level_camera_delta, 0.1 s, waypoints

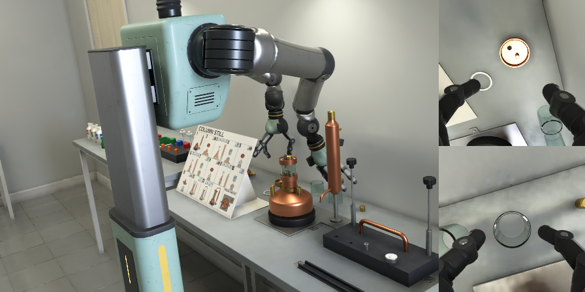R 350 590 1566, 36 93 9, 34 -4 -94, 57, tips 0 -38 145, 23 103 129, 0 36 147, -23 102 129. L 185 534 1797, 0 100 -1, 99 0 11, 68, tips 0 43 145, 23 -101 130, 0 -42 146, -23 -102 129. Base. Camera 674, -3 26 97, 99 11 0

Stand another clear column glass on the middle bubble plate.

R501498500501500500501t500500500i500500501m500500500r500499501 L502580508501527500499t500500500i500499499m500500500r500500500 B500500500
